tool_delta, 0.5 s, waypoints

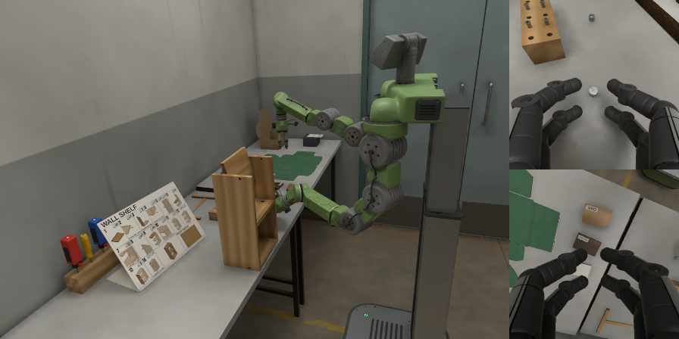R 112 582 1880, 0 100 0, -3 0 -100, 14, tips 19 -15 146, 18 15 147, -18 15 147, -18 -15 146. L 5 813 1548, -58 61 54, 68 0 73, 28, tips 19 22 146, 18 -22 147, -18 -22 147, -18 21 147. Base. Camera 862, -3 35 94, 100 8 0

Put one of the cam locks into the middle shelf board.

R501500500 L504500509500500500491t500495499i500507498m500507498r500492498 B500500500
